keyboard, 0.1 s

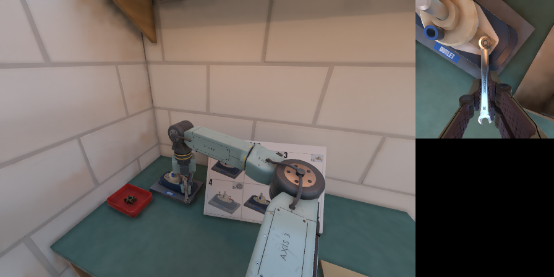R -89 466 492, 0 100 -2, 98 0 19, 10. Base. Camera 544, 0 44 90, 100 0 0

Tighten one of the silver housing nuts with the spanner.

> f1 x9
